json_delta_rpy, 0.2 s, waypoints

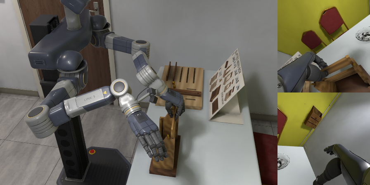R 473 -541 376, 27 -32 -91, 58 -70 42, 96, tips 15 -12 123, 21 106 124, 4 106 125, -13 107 122, -28 104 102. L 526 -229 273, 1 9 -100, -100 -8 -2, 3, tips 15 -37 125, 25 -54 126, 7 -56 125, -10 -43 56, -22 -41 51. Base. Camera 547 -1198 1084, -15 80 -58, 99 16 -3

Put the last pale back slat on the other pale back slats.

{"right": {"position": {"x": 0.2, "y": 0.2, "z": 0.0}, "rotation": {"roll": 0.2, "pitch": -0.4, "yaw": 0.1}, "thumb": {"thumb_x": -0.1, "thumb_y": 0.1, "thumb_z": 0.0}, "ring": {"ring_x": 0.0, "ring_y": -0.1, "ring_z": 0.0}, "little": {"little_x": 0.0, "little_y": -0.1, "little_z": 0.0}}, "left": {"position": {"x": 1.3, "y": -0.3, "z": -4.3}, "rotation": {"roll": -0.3, "pitch": -0.3, "yaw": -0.5}, "grip": 0.00, "thumb": {"thumb_x": 5.5, "thumb_y": -21.9, "thumb_z": -8.0}, "index": {"index_x": -4.0, "index_y": 12.5, "index_z": -5.0}, "middle": {"middle_x": -1.2, "middle_y": 8.0, "middle_z": -3.9}, "ring": {"ring_x": -0.2, "ring_y": 0.2, "ring_z": -0.2}, "little": {"little_x": 0.5, "little_y": 0.4, "little_z": 0.8}}, "base": {"forward": 0.2, "left": -0.3, "turn_left": 0.0}}
